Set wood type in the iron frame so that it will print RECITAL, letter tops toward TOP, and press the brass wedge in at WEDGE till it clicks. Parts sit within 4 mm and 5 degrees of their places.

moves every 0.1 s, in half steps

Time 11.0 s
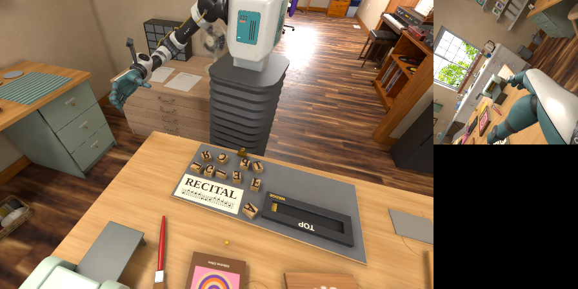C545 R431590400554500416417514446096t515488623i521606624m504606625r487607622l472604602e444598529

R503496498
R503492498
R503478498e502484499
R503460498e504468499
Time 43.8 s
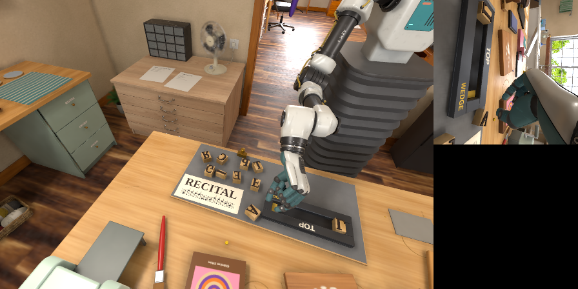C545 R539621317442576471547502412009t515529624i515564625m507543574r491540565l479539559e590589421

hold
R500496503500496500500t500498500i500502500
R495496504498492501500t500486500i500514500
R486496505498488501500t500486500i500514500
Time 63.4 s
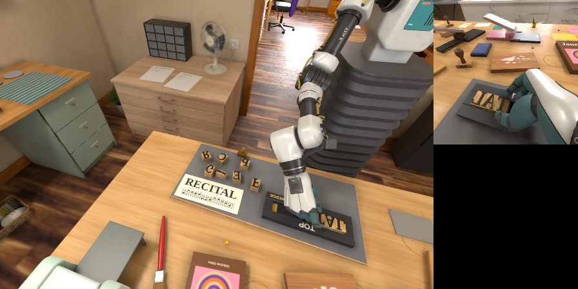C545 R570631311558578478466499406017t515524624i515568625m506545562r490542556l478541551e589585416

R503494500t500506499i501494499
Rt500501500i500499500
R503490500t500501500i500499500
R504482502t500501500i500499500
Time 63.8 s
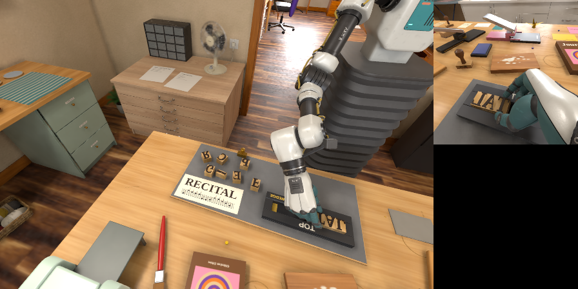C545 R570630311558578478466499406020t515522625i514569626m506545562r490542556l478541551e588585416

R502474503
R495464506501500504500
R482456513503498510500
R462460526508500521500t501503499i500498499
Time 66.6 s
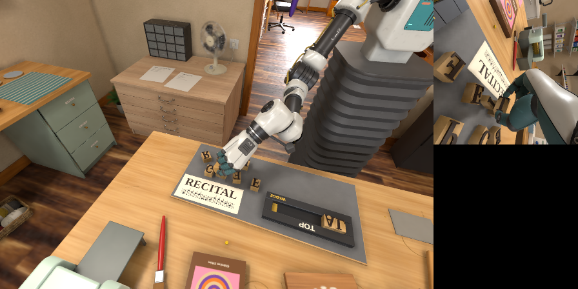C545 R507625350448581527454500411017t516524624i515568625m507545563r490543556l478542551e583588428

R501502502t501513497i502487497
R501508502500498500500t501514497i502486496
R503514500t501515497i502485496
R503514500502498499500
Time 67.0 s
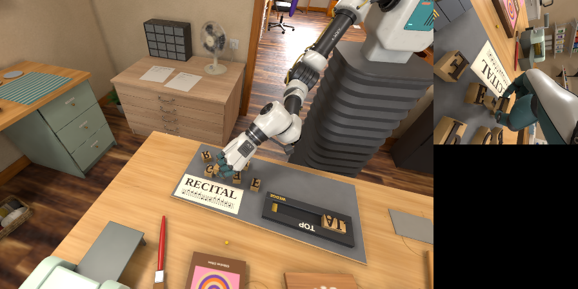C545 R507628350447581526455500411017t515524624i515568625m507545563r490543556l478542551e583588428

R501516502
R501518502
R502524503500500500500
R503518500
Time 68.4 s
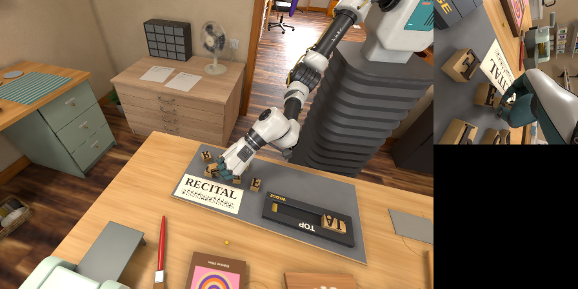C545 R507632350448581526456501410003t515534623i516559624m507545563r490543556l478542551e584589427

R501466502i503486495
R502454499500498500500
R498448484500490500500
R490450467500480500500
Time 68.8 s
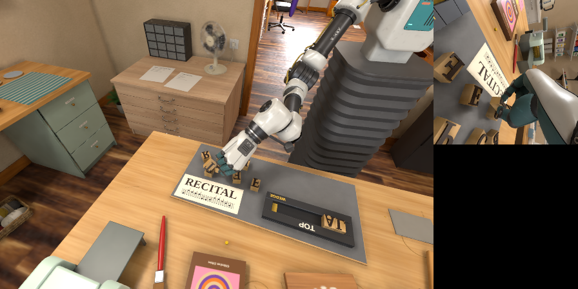C545 R506624348446581524460501409003t515534623i518558624m507545563r490543556l478542551e582588427

R483466455500472500500
R483488450500466500500
R486514455498470501500
R490528467498478501500
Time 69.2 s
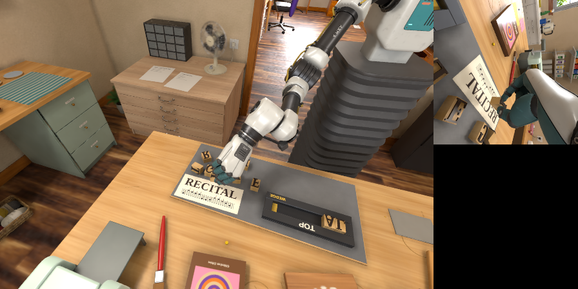C545 R502623338443581513479501402003t515534623i518558624m507545563r490543556l478542551e580583421

R497532482
R500524493
hold
R501500502
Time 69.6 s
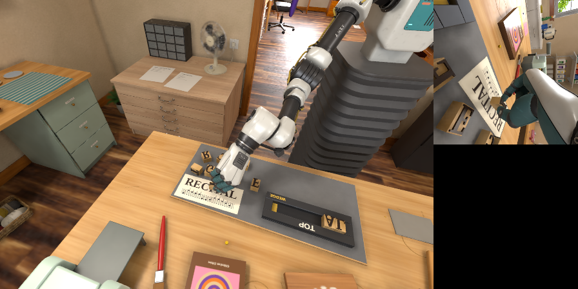C545 R501628336442581511482501402003t515534623i518558624m507545563r490543556l478542551e581582418

hold
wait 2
R504498502t503514496i501487495
R504502502
R504508502498498501500
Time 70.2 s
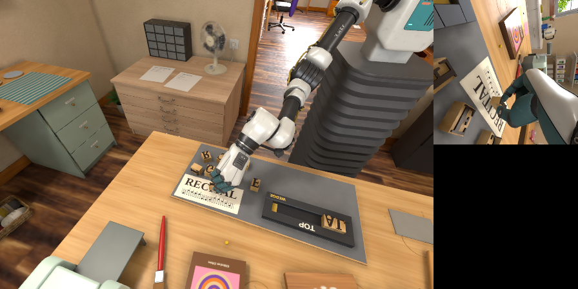C545 R501629336442581511482500402003t516534624i517558624m507545563r490543556l478542551e581582418

R501508502
R502508503
R503506500
R504506502
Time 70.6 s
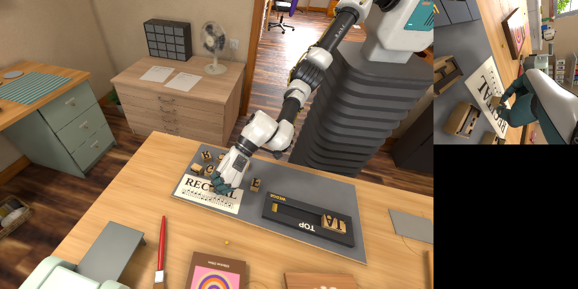C545 R501632336442581510482500402003t516534624i517558624m507545563r490543556l478542551e582582417

R504506502
R502506503
R502494503
R502494503
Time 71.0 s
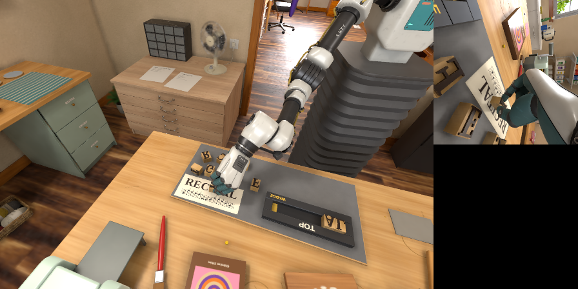C545 R501632336442581510482499402003t516534624i517558624m507545563r490543556l478542551e582582417

hold
hold
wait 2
R504494502t502511496i501489496
Rt500504499i500496499
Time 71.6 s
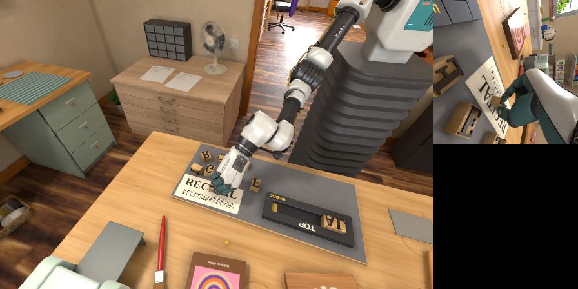C545 R501632336442581510482500402003t516533624i517558624m507545563r490543556l478542551e582582417

R503490500t500499500i500501500
R501488502t500497500i501503500
R501480502500502500500t500495500i500505500
R502474503502502499500t500483500i500518501m500500502r500500503l501498502
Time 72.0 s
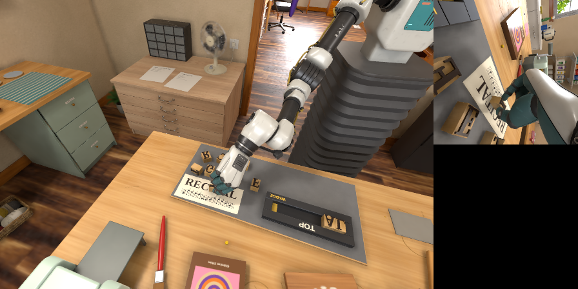C545 R501630336442581510482500402008t516530624i517561624m507545563r490543556l478542551e581582417

R503462500500504497500t499484500i499517501m500499506r500500504l500498505
R500454500498510494500t499488500r500499504l500499504
R498456501491526484500i499504500m500500506r500496505l500499503
R498466504484540475500i499501500m500500506r500497504
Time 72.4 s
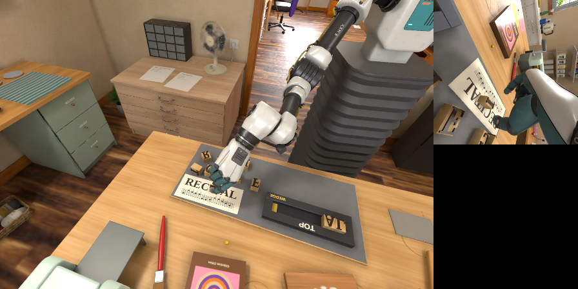C545 R501623336447584513474499403031t515515624i516578625m507544569r490541561l478540555e580580417

R498480504479546468500r500499504l500500502
R498488504475548466500r500500502l501500502
R498494504473550468500r500500502
R498494507473550470500m500500501l501500502
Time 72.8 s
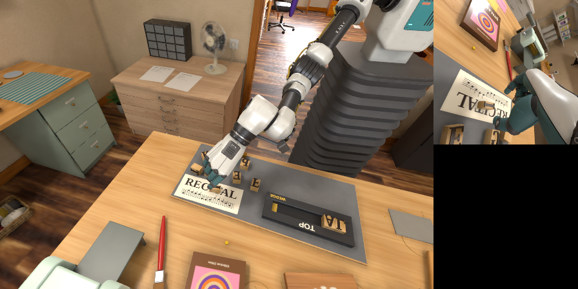C545 R501622337472595512443493418031t515515624i515578625m507544573r490540565l479539558e578576414

R498494507471550472500
R498494507471550472500l500500502
R498494507470550473500l500500501
R498494507469550476500
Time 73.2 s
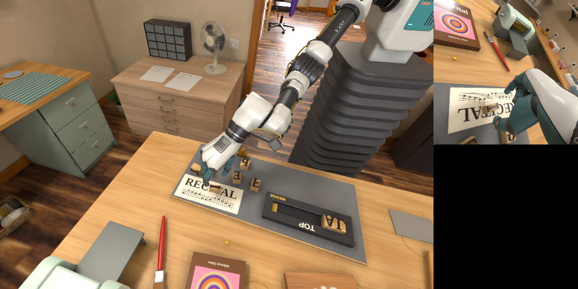C545 R501621337491600501420493440031t515515624i515578625m507544574r490540566l479539559e576575414

R500496507467550480500
R500496507466550481500
R502496509464552485500
R502498509462550486500
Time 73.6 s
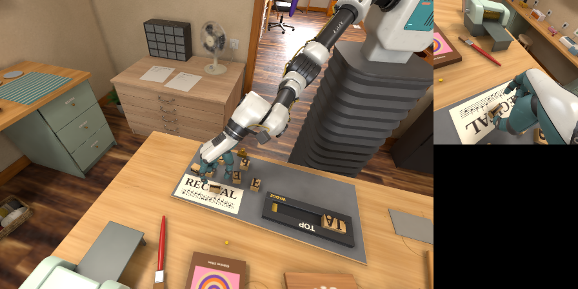C545 R501621337502597476403496477031t515515624i515578625m507544574r490540566l479539560e576577418

R503500508458548491500
R503498508456546495500
R503500508458540497500
R503502508462530499500
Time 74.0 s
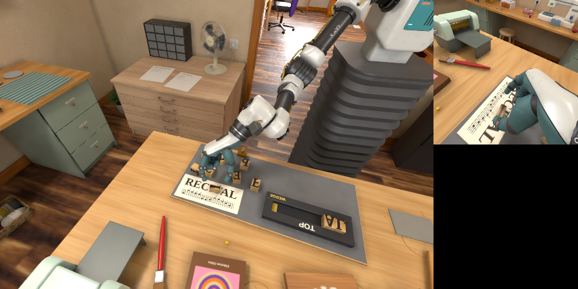C545 R501622337495586450400499508031t515515624i515578625m507544574r490540566l479539560e577583425

R505510506470520500500
R506514505481512502500
R505510504
hold
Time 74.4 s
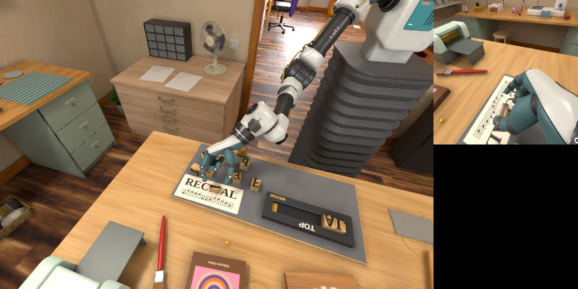C545 R501624338489578438402500518031t515515624i515578625m507544574r490540566l479539560e579586428

hold
R500488503502498499500t500506500i500495500
R496480505509498498500t500510500
R490476507520492497500t500505500i500495500
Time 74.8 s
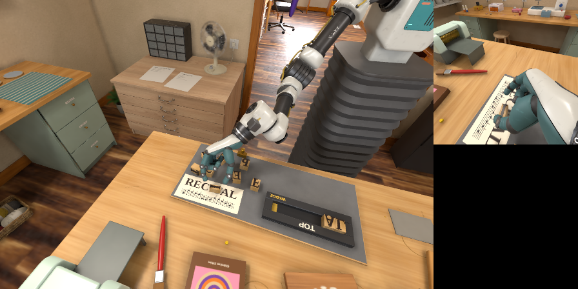C545 R500623338489579440402500518025t515519624i515575625m507544574r490540566l479539560e578585428

R488482511532484499500t500503500i500495500
R485488516542476499500t500503500i500495500
R484492519550468500500
R483492518551462501500t500499500i500499500
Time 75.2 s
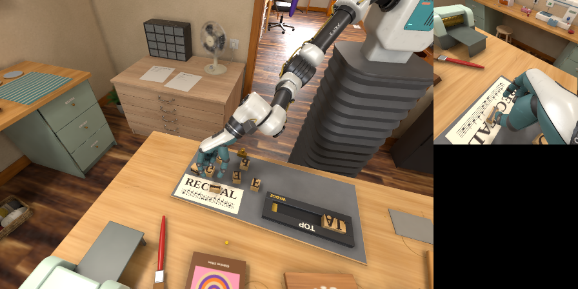C545 R497622341498592462400499503018t515523624i515569625m507544574r490540566l479539560e575580423

R483492518549458505500t500504499i500495499m500500499l500500499
R486494518546456511500t500501500i500499500m499500500l501500500
R489494518544454515500t500505499i500495499m500500499r500501500
R490494517543454517500t501510498i502490497m500500497r500501498l500500498
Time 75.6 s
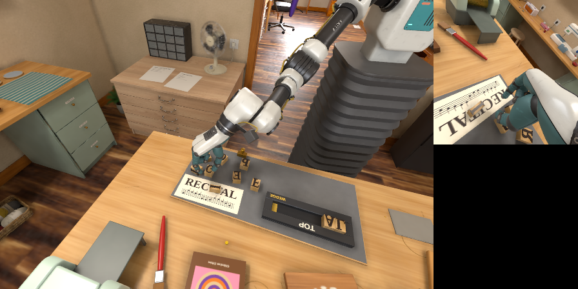C545 R494622346499600493404497472015t515525624i515567625m506544574r490540566l479539559e574574416

R492494516543454520500t500499501i500502501m500500501r500501500l500500501
R492496516542456523500i499505501r500500501l500500501
R492498516542456523500m500500502
R490498517541456524500
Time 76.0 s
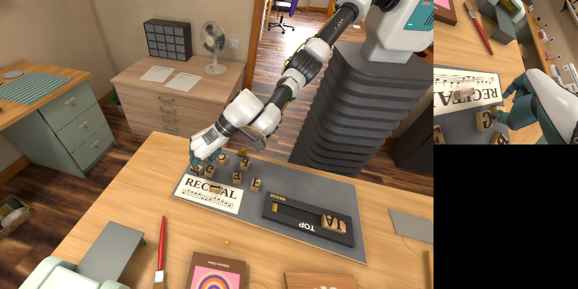C545 R491621350482597519417496444015t515525625i515568625m506544574r490540566l479539560e574572414

R492500519539456526500
R492504519535460526500
R493506518528466524500
R496512515518476517500
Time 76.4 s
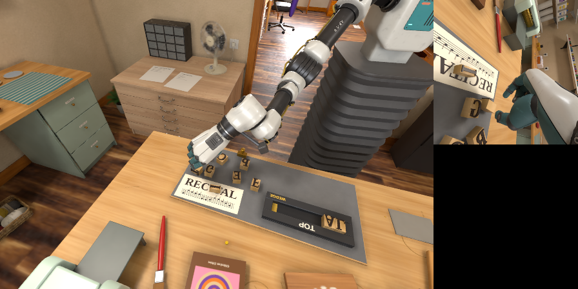C545 R488622353459585534436500423016t515525625i515569625m507544574r490540566l479539560e576575416

R501516512508484511500
R503512508
hold
hold
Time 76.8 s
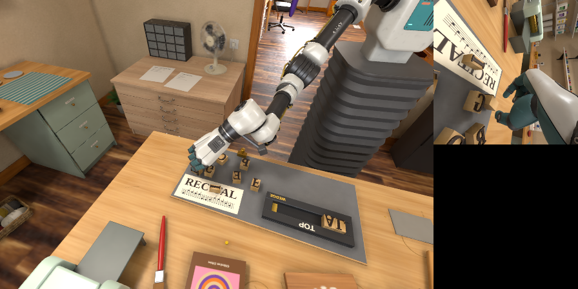C545 R487625355453581534442500418017t515525625i515569625m507544574r490540566l479539560e576578418

hold
R503502500501502502500t500504499i500499500
R503510500t501510498i501493499m500500499r500500498l500500498
R504514502500502503500t500504500i500498500m499500500r500500499l500500499
R502514503t500508498i501493498m500500498r500500498l500500499
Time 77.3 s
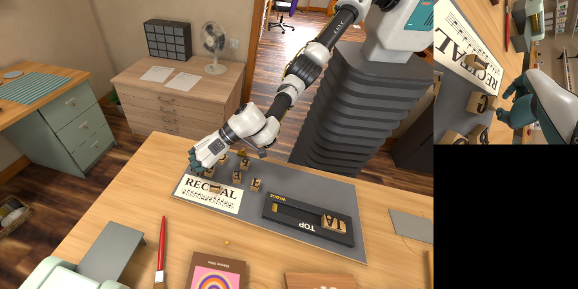C545 R487627354453581535441500419009t516530624i515565625m507544574r490540565l479539559e577577417

R502516503498502501500t500499500i500499500m500500501r500500501l500500501
R504518502500502500500t500506498i501493498m500500499r500500499l501500499
R504514502t500499501i500502501m500500501r500500501l501500501
R505514504t501503500i500497500m500500499r500500499l500500499
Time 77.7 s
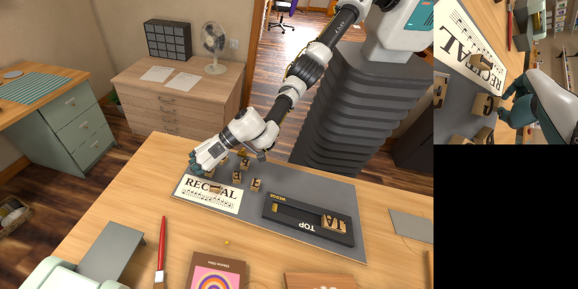C545 R487630354452581535440499420006t514532623i516563624m506544573r490540565l479539559e578576415

Rt503503500m500500498r500501498l500500498
Rt504507499i500493499m500500497r500500497
Rt503509498i501491498m500500497r500500497l501500497
Rt502509498m500500497r500500497
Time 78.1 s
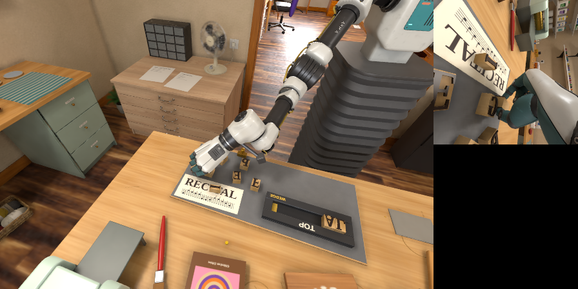C545 R487632354452581535440500420009t515530624i515564625m506544571r490540563l479539557e578576414

Rt502507498i501494498m500500497r500500497l501501498
Rt502511497i502491497m500500497l500501498
Rt502512497i502489497m500500497r500501497l500501498
R502492503t502508498i501493498m500500497l500501498
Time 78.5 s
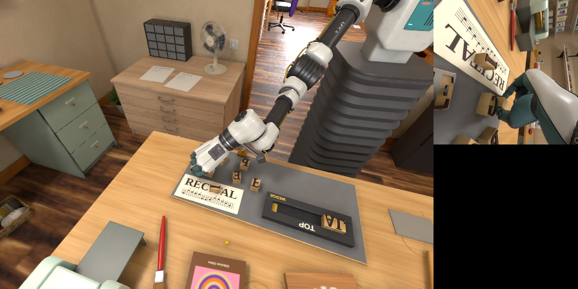C545 R487632354452581535440500420008t515531624i516564625m507544567r490541559l479540554e578576414

R502482503i500492498m500500497l500501498
R502468503t501507498i500493498m500501498r499501498
R503454500
R511446492500494500500m500501499r500501499
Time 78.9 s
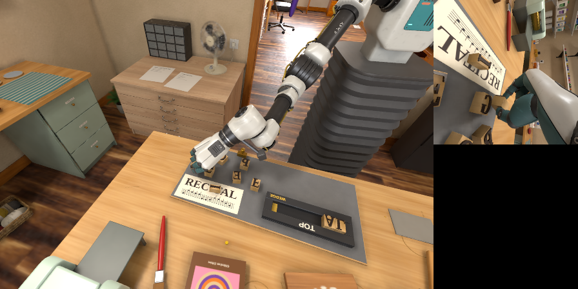C545 R487629355453581535440500420009t516531624i515565625m507544564r490542557l479541552e577577416

R524442475500482500500
R534452459502472499500
R540470450502464499500
R543490445500460500500
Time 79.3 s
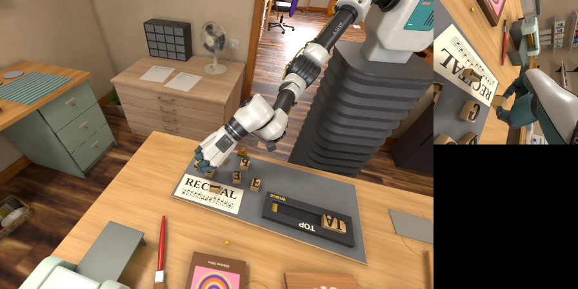C545 R492619347448581527455501411009t516531624i515565625m507545563r490542557l478541552e577579418

R545502443498458501500
R540514450498464501500
R531528462498472501500
R524536475500482500500t499507498i501492498
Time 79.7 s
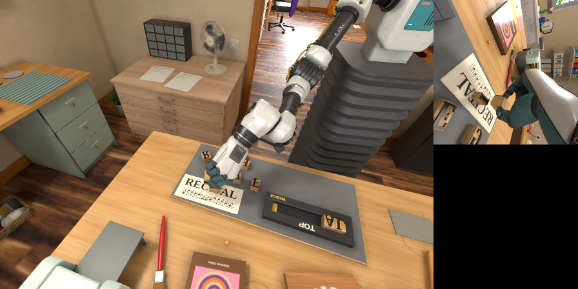C545 R499622337442580514476500403009t516531624i515565625m507545563r490542557l478541552e580580417

R514534489499492498500
R506520498
R504508502
Rt502509498i502491498
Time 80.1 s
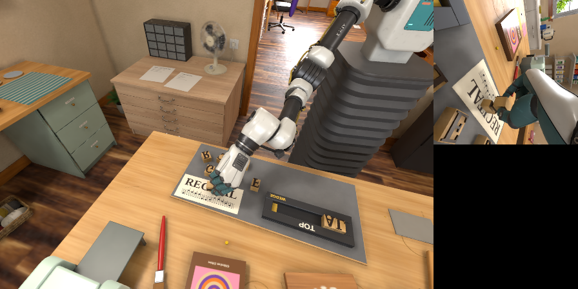C545 R501627334442581510482500402009t513531624i515565625m507545563r490542557l478541552e581580415

Rt503511497i502489497r499501499l500501499
Rt503513497i502487497
R502502503t503515496i502485495m500500499
R502506503t503516495i502483494
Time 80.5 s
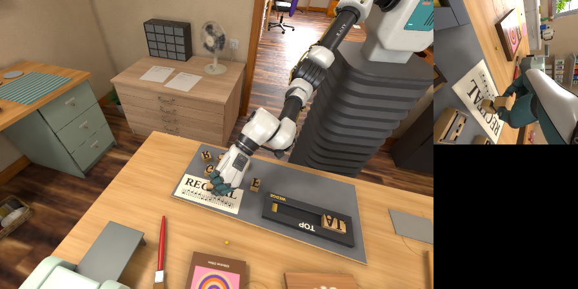C545 R501627334442581510482499402008t513532624i515565625m507545563r490543556l478542551e581580415

R504510505t504516495
R501496502500500500500
R502494503i503484495
hold
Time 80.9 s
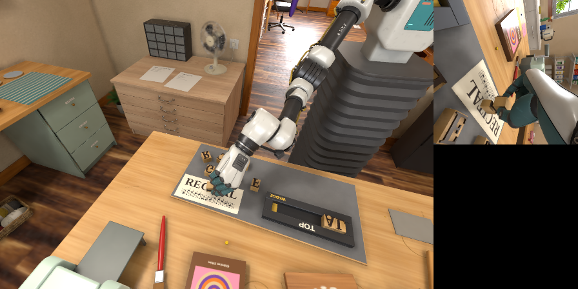C545 R501627334442581510482499402008t514532624i515564625m507545563r490543556l478542551e581579414

R504498505
hold
hold
R502498503
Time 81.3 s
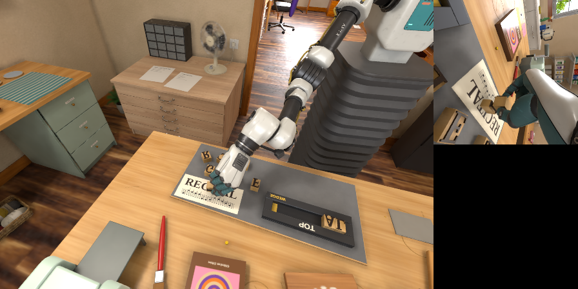C545 R501627334442581510482499402008t514532624i516564625m507545563r490543556l478542551e581580415

hold
Rt503515495
R502496503t502507498i501492498
Rt500499500i500501500
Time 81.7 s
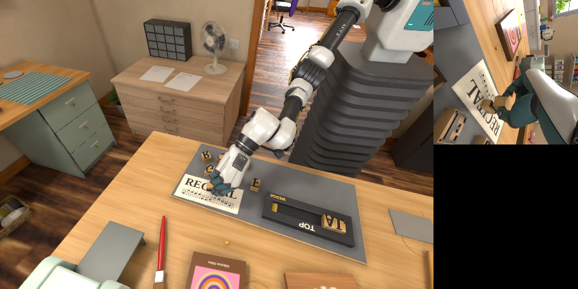C545 R501627334442581510482499402008t514531624i516564625m507545563r490543556l478542551e581580415

R504494505t500498500i500503500
R502492503t500496500i500504500
R502484503502502499500t500487500i500512500m500499503r500499502l500499502
R503476500t501485500i500513500m500499506r500497504l500499503
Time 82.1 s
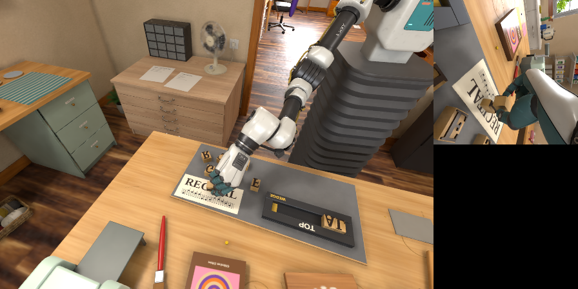C545 R501627334442581511482500402013t514528624i516568625m507545563r490543556l478542551e581580415

R503470500498506497500t501489500i500509500r500498507l501498506
R500470500496514491500m500500506r500500504l500499503
R498474501488528481500i499500500m500500506r500500503l501498503
R498482504482538473500r500500502l501499503
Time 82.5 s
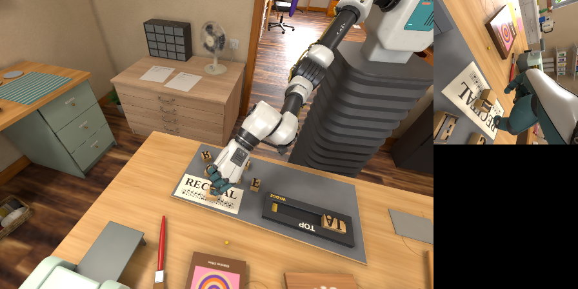C545 R501622334449585513472498404031t515515624i515579625m507544571r490541562l478540556e580578414

R498490507477544470500l501499503
R496492505476546468500m500500501r500500502
R498492504476548468500r500500502l500500501
R498494504474548469500
